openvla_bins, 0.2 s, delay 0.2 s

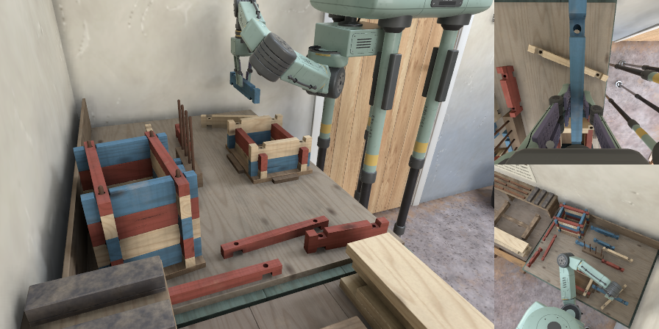R -12 -306 1268, -2 88 48, 93 -16 32, 19. Base. Camera 1340, 1 -88 -47

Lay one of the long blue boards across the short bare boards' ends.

128 128 128 128 128 128 20 132 141 128
